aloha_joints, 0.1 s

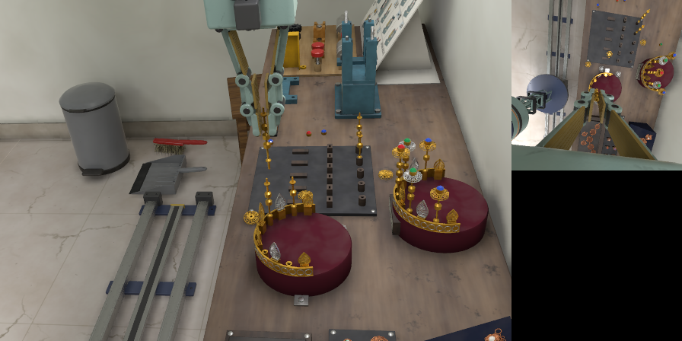R joints -30 28 125 1 26 -61, 551 307 278, 1 2 -100, 100 0 1, 10. Torso joints 229. Camera 657 -476 730, -13 81 -57, 99 11 -8
[-0.529, 0.481, 2.181, 0.019, 0.458, -1.057, 0.06, 0.229]

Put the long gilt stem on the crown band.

[-0.519, 0.530, 2.243, 0.012, 0.366, -1.060, 0.00, 0.229]
